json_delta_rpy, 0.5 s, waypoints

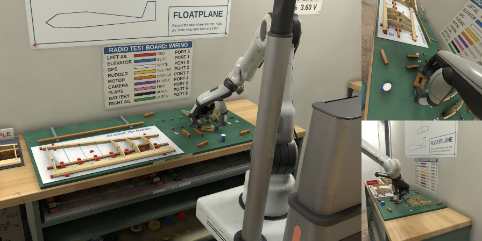R 534 -75 27, -1 0 -100, 62 79 -1, 34, tips 22 28 162, 22 105 163, 9 62 105, -14 57 94, -30 55 85. Camera -654 720 669, 80 -45 -40, -47 -88 4

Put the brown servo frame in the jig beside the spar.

{"arm": {"position": {"x": 0.0, "y": 0.0, "z": -10.0}, "grip": 0.23, "thumb": {"thumb_x": 0.9, "thumb_y": 3.0, "thumb_z": -4.2}, "index": {"index_x": 1.0, "index_y": -3.0, "index_z": -5.2}, "middle": {"middle_x": 0.0, "middle_y": 0.5, "middle_z": -0.8}, "ring": {"ring_x": -0.3, "ring_y": 0.0, "ring_z": -0.6}, "little": {"little_x": 1.2, "little_y": 0.0, "little_z": 0.0}}}
